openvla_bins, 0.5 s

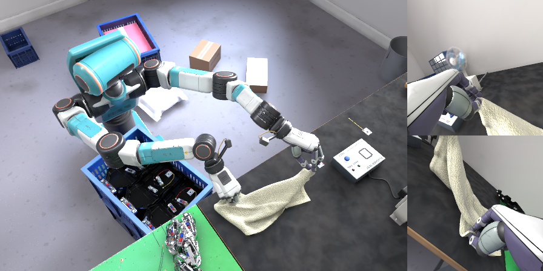R 100 212 1146, 12 63 76, 58 58 -57, 0, tips 16 44 119, 23 57 122, 6 56 121, -8 29 64, -17 31 56. L 339 100 1049, 33 85 41, -85 7 53, 0, tips 16 -43 120, 24 -58 122, 6 -57 122, -8 -28 64, -17 -31 56. Camera 1819, -4 -59 -81

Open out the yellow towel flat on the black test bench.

124 113 112 119 129 116 0 128 128 128 128 128 128 128 128 128 128 128 128 128 128 128 127 118 127 135 135 133 0 128 128 128 128 128 128 128 128 128 128 128 128 128 128 128
